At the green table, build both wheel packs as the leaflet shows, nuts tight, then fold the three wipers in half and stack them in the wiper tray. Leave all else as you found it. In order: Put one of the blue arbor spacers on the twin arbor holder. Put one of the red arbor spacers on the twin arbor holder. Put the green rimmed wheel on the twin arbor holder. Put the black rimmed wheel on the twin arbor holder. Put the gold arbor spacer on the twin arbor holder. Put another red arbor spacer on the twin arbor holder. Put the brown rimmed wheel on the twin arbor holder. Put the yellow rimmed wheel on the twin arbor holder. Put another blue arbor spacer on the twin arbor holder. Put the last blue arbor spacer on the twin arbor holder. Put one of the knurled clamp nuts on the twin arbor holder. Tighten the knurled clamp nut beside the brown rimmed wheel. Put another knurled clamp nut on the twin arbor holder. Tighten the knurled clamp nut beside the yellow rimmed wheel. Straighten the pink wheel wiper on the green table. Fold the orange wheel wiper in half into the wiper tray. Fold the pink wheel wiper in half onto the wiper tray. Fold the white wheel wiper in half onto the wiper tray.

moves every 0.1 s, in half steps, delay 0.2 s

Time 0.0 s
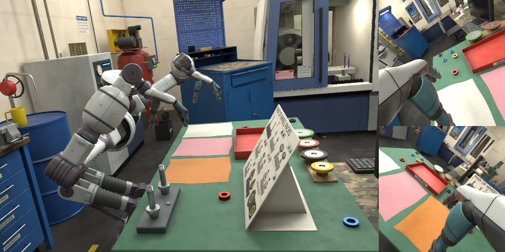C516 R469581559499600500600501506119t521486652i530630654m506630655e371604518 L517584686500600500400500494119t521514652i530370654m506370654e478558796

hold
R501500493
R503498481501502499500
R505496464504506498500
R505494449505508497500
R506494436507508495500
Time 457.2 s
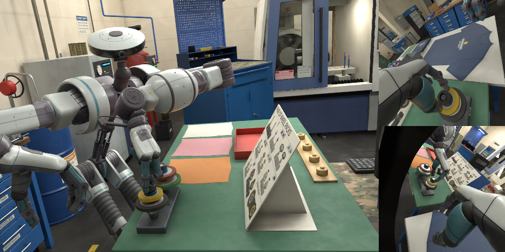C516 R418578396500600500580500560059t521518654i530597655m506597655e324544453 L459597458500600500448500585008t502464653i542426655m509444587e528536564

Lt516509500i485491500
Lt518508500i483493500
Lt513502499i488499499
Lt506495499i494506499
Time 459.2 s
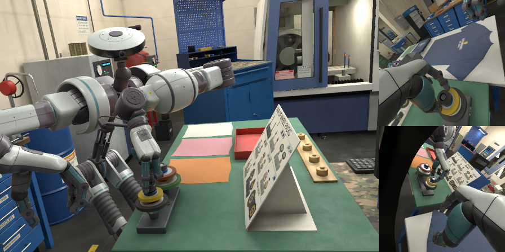C516 R418578396500600500580500560059t521518654i530597655m506597655e324544453 L459597458500600500448500585010t501465653i543425655m509444587e528536564

Lt518509500i483492500
Lt516505500i486497500
Lt509498499i492503499
Lt504490499i498510499
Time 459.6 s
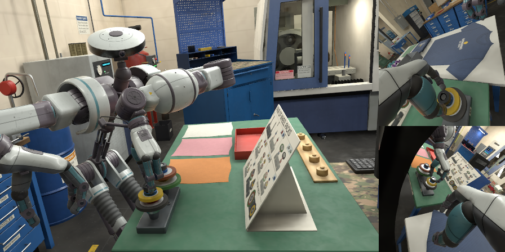C516 R418578396500600500580500560059t521518654i530597655m506597655e324544453 L459597458500600500448500585024t516474654i529415655m509444587e528536564

Lt501487498i500513498
Lt499488498i502512497
Lt498488498
Lt496488498i504512497
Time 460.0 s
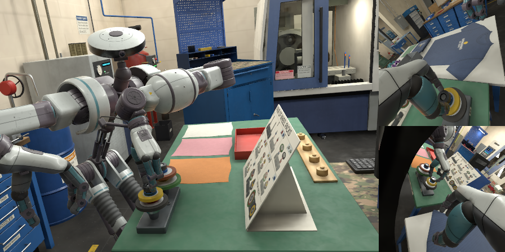C516 R418578396500600500580500560059t521518654i530597655m506597655e324544453 L459597458500600500448500585020t521472653i523419655m509444587e528536564

Lt495487498i505512497
Lt494486498i506513497
Lt494485499i506514497
Lt495484499i505515497
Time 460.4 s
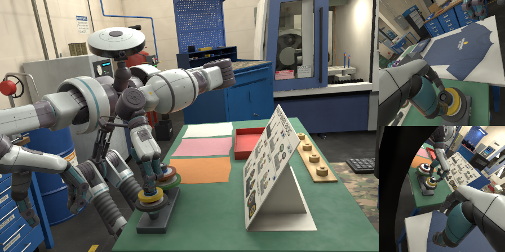C516 R418578396500600500580500560059t521518654i530597655m506597655e324544453 L459597458500600500448500585018t516471653i529419655m509444587e528536564

Lt497483499i503515497
Lt500484498i501515496
Lt496497500i503503500
Lt496502500i503499500
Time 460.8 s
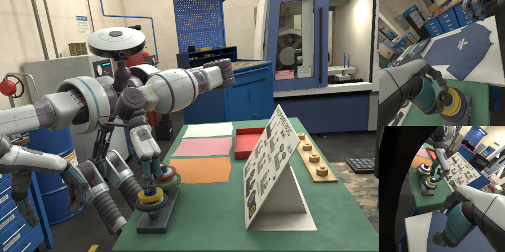C516 R418578396500600500580500560059t521518654i530597655m506597655e324544453 L459597458500600500448500585010t505465654i539425655m509444587e528536564

Lt497503500i503497500
Lt502505500i499495500
Lt509508500i491492500
Lt516509500i484492500
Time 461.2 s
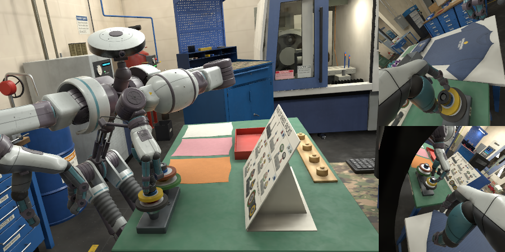C516 R418578395500600500580500560059t521518654i530597655m506597655e324544453 L460597458500600500448500585011t500466653i544424655m509444587e528536564

Lt517507500i483494500
Lt512501499i490500499
Lt506494499i496507498
Lt502488498i500512497
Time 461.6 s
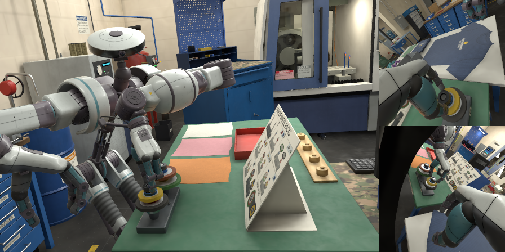C516 R418578396500600500580500560059t521518654i530597655m506597655e324544453 L459597458500600500448500585025t519475654i526415655m509444587e528536564

Lt498487498i501513498
Li502512498
Lt497488498i503512497
Lt496488498i505512497
Lt495486498i506513497
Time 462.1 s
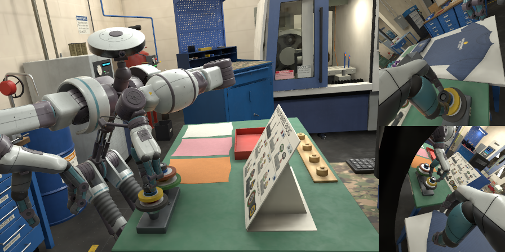C516 R418578396500600500580500560059t521518654i530597655m506597655e324544453 L459597458500600500448500585019t520471653i524419655m509444587e528536564

Lt494485498i506513497
Lt495484499i506514497
Lt496483499i504515497
Li502515497
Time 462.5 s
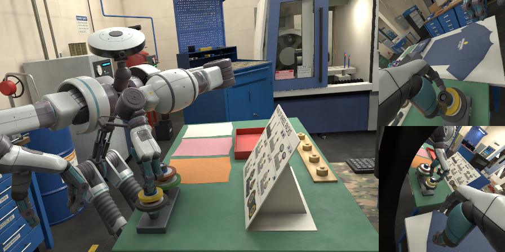C516 R418578396500600500580500560059t521518654i530597655m506597655e324544453 L459597458500600500448500585017t513470653i532421655m509444587e528536564

Lt496496500i504504500
Lt496499500i503501500
Lt495502500i503498499
Lt499503500i501496499
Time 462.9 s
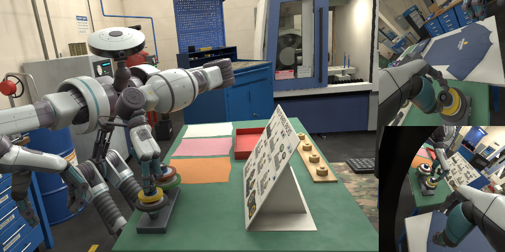C516 R418578396500600500580500560059t521518654i530597655m506597655e324544453 L459597458500600500448500585009t504464653i541426655m509444587e528536564

L500502500t506507500i494493500
Lt515509500i487491500
Lt518508500i483493500
Lt514504499i487497499
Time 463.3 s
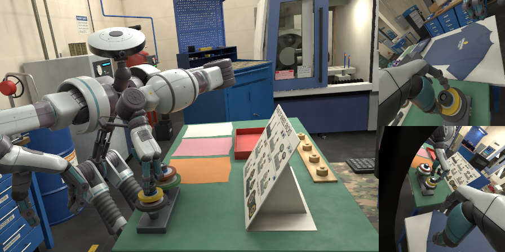C516 R418578395500600500580500560059t521518654i530597655m506597655e324544453 L460597458500600500448500585014t502468654i542421655m509444587e528536564

Lt507496499i493504499
Lt503490498i498511498
Lt502487498i501513498
Lt499488498i502512498
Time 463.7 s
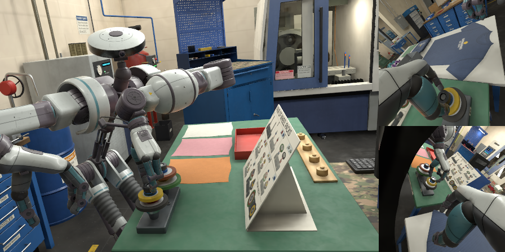C516 R418578396500600500580500560059t521518654i530597655m506597655e324544453 L459597458500600500448500585023t521474653i524416654m509444587e528536564

Lt498488498i503511498
Lt496488498i504511497
Lt495487498i506512497
Lt494486498i506513497
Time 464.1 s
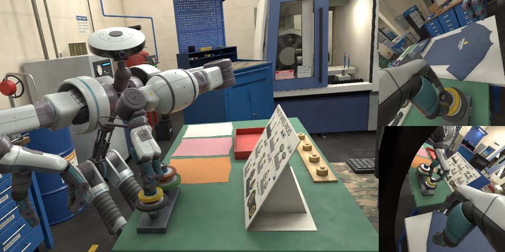C516 R418578396500600500580500560059t521518654i530597655m506597655e324544453 L459597458500600500448500585019t520471653i524420654m509444587e528536564

Lt495484499i506514497
Lt496484499i504514497
Lt498484499i502514497
Lt500485499i499514497
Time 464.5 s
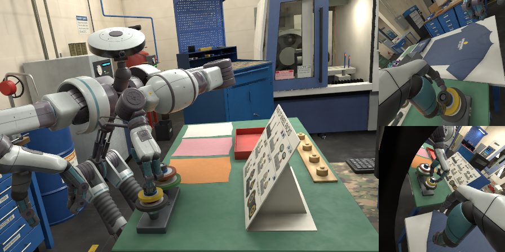C516 R418578396500600500580500560059t521518654i530597655m506597655e324544453 L459597458500600500448500585015t511469653i534422655m509444587e528536564

Lt496498500i503502500
Lt495502500i504498500
Lt497503500i503497500
Lt503506500i498494500
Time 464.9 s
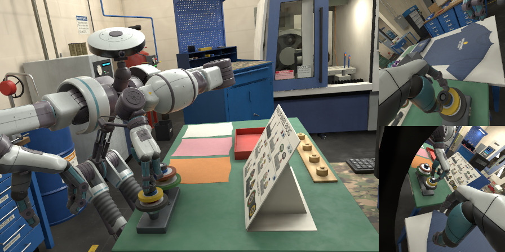C516 R418578396500600500580500560059t521518654i530597655m506597655e324544453 L459597458500600500448500585008t503464653i541426655m509444587e527536564

Lt512509500i490492500
Lt518509500i484491500
Lt516507500i484494500
Lt510499499i491501499
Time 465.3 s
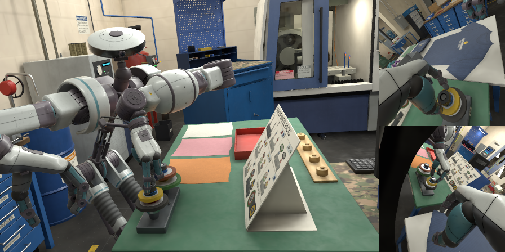C516 R418578396500600500580500560059t521518654i530597655m506597655e324544453 L460597458500600500448500585017t505470654i539420655m509444587e528536564

Lt505492498i497509498
Lt502487498i500514498
Lt498487498i501513498
Li502512497
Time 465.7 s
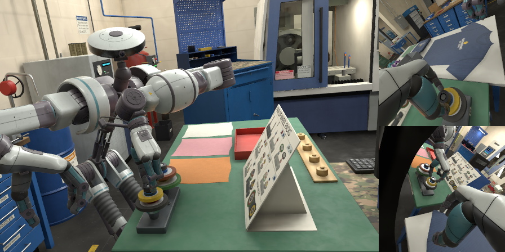C516 R418578396500600500580500560059t521518654i530597655m506597655e324544453 L459597458500600500448500585022t521473653i524418654m509444587e528536564

Lt497487498i504512497
Lt496487498i505512497
Lt495485498i506513497
Lt495484499i506514497
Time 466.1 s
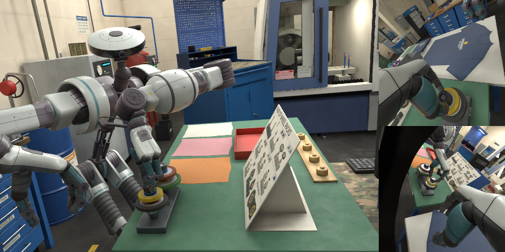C516 R418578395500600500580500560059t521518654i530597655m506597655e324544453 L459597458500600500448500585020t519472653i525419655m509444587e528536564

Lt495484499i505515497
Lt497484499i503515497
Lt500484498i501514496
Lt496497499i503503499
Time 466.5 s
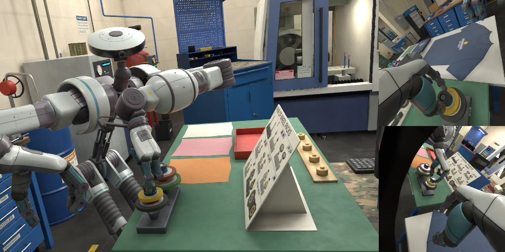C516 R418578396500600500580500560059t521518654i530597655m506597655e324544453 L459597458500600500448500585014t509467654i535423655m509444587e528536564

Lt496501500i504499500
Lt496502500i504498500
Lt500504500i500496500
Lt508508500i493492500
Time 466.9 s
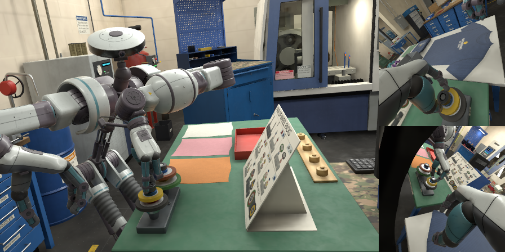C516 R418578396500600500580500560059t521518654i530597655m506597655e324544453 L459597458500600500448500585009t502464653i542426655m509444587e528536564

Lt515509500i485491500
Lt518508500i483493500
Lt513502500i488499500
Lt507495499i495506499
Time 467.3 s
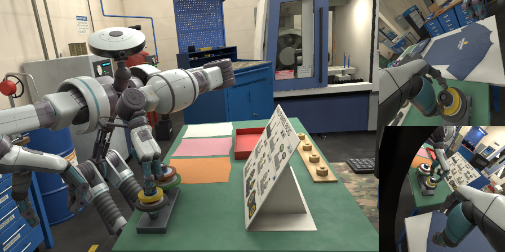C516 R418578396500600500580500560059t521518654i530597655m506597655e324544453 L459597458500600500448500585020t509472653i535418655m509444587e528536564

Lt502488499i499512498
Lt502487498i501513497
Lt498488498i502512497
Lt497488498i503512497
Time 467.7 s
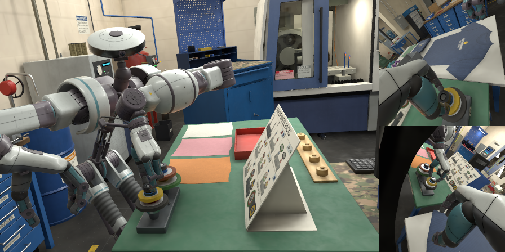C516 R418578396500600500580500560059t521518654i530597655m506597655e324544453 L459597458500600500448500585020t522472653i524418655m509444587e528536564

Lt496487498i505512497
Lt495486498i506513497
Lt494485498i506514497
Lt494484498i505515496
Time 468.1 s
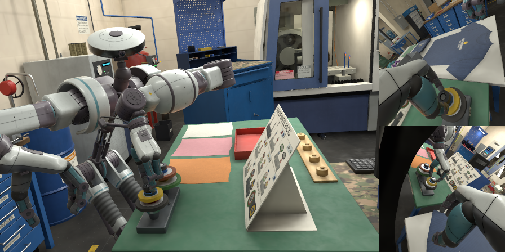C516 R418578396500600500580500560059t521518654i530597655m506597655e324544453 L459597458500600500448500585019t519471653i526419655m509444587e528536564

Lt496483498i504515496
Lt498483499i502515497
Li499514497
Lt496499500i503501500
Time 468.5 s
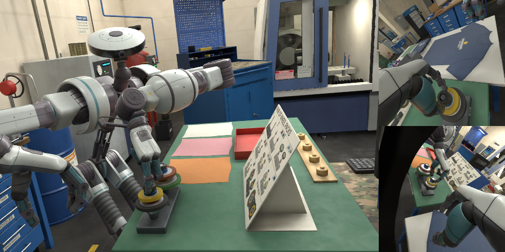C516 R418578395500600500580500560059t521518654i530597655m506597655e323544453 L459597458500600500448500585012t507467653i537423655m509444587e528536564

Lt495502500i504498500
Lt497503499i503497499
Lt504506500i496494500
Lt512509500i488492500
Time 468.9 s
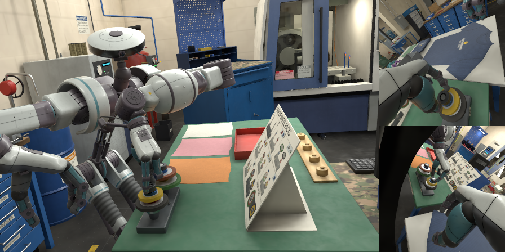C516 R418578396500600500580500560059t521518654i530597655m506597655e324544453 L459597458500600500448500585010t501465654i542425655m509444587e527536564

Lt518509500i483492500
Lt516505500i486496500
Lt509498499i492503499
Lt504490498i498510498
